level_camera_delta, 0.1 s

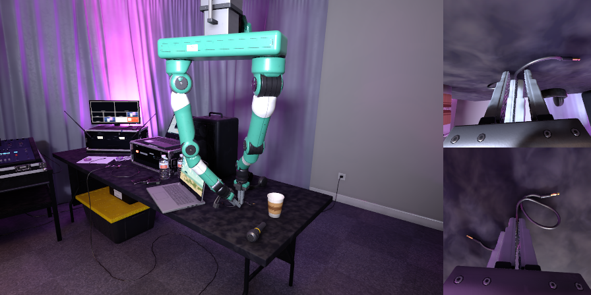R 120 664 1395, 0 98 18, 82 10 -56, 4. L 95 671 1371, 48 71 52, -74 0 67, 26. Base. Camera 688, 0 24 97, 100 -1 0

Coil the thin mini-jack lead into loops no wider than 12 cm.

R500500499506483492497 L492503487499510500500 B500500500
